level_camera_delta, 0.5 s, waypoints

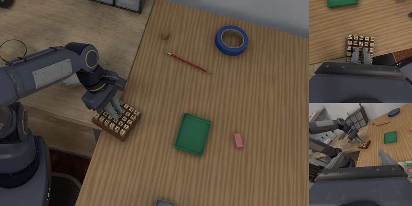R 55 754 86, -19 33 93, 91 42 3, 110. L -28 919 404, 39 88 -25, -52 0 -85, 11. Camera 983, 8 90 43, 100 -9 0

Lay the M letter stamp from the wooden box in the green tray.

R500500500500500500500 L501455500500500500497
